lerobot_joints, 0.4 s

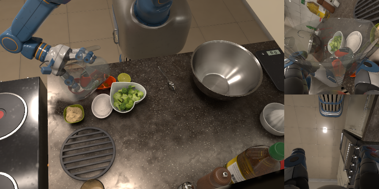R joints -32 34 0 89 -18 69 -49, 447 30 261, 0 0 -100, 0 100 0, 115, tips 0 -72 116, 15 70 117, -15 70 117. L joints 19 48 2 86 127 -107 11, 350 413 140, -80 43 -41, 54 23 -81, 105, tips 0 67 118, 15 -62 118, -16 -59 118. Torso joints 251. Camera 283 901 752, -16 -50 -85, -97 22 5
{"right_j1.pos": -32.2, "right_j2.pos": 33.6, "right_j3.pos": 0.1, "right_j4.pos": 89.0, "right_j5.pos": -18.1, "right_j6.pos": 69.4, "right_j7.pos": -49.5, "right_grip.pos": 100, "right_thumb_x.pos": 0.0, "right_thumb_y.pos": -71.6, "right_thumb_z.pos": 115.8, "right_index_x.pos": 15.3, "right_index_y.pos": 70.4, "right_index_z.pos": 117.4, "right_middle_x.pos": -15.3, "right_middle_y.pos": 70.4, "right_middle_z.pos": 117.4, "left_j1.pos": 18.6, "left_j2.pos": 47.8, "left_j3.pos": 2.5, "left_j4.pos": 86.4, "left_j5.pos": 127.2, "left_j6.pos": -106.5, "left_j7.pos": 10.7, "left_grip.pos": 91, "left_thumb_x.pos": 0.0, "left_thumb_y.pos": 67.1, "left_thumb_z.pos": 117.9, "left_index_x.pos": 14.8, "left_index_y.pos": -61.7, "left_index_z.pos": 117.7, "left_middle_x.pos": -15.6, "left_middle_y.pos": -58.7, "left_middle_z.pos": 118.0, "t1.pos": 250.8}

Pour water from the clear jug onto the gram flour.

{"right_j1.pos": -32.3, "right_j2.pos": 33.6, "right_j3.pos": 0.1, "right_j4.pos": 89.0, "right_j5.pos": -18.1, "right_j6.pos": 69.4, "right_j7.pos": -49.4, "right_grip.pos": 100, "right_thumb_x.pos": 0.0, "right_thumb_y.pos": -71.6, "right_thumb_z.pos": 115.8, "right_index_x.pos": 15.3, "right_index_y.pos": 70.4, "right_index_z.pos": 117.4, "right_middle_x.pos": -15.3, "right_middle_y.pos": 70.4, "right_middle_z.pos": 117.4, "left_j1.pos": 19.3, "left_j2.pos": 50.3, "left_j3.pos": 3.3, "left_j4.pos": 85.3, "left_j5.pos": 126.4, "left_j6.pos": -106.9, "left_j7.pos": 5.2, "left_grip.pos": 78, "left_thumb_x.pos": 0.0, "left_thumb_y.pos": 49.1, "left_thumb_z.pos": 122.9, "left_index_x.pos": 14.8, "left_index_y.pos": -37.6, "left_index_z.pos": 119.5, "left_middle_x.pos": -12.6, "left_middle_y.pos": -35.7, "left_middle_z.pos": 119.0, "t1.pos": 250.9}
